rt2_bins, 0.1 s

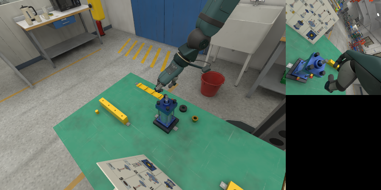R 437 502 214, 22 -8 -97, 34 94 0, 16, tips 17 24 107, 17 67 108, 6 43 74. Base. Camera 184 859 645, 52 -46 -72, -74 -67 -11

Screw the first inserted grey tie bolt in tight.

0 128 128 127 126 123 135 223 128 126 127 129 125 126 128 128 128 128 128 128
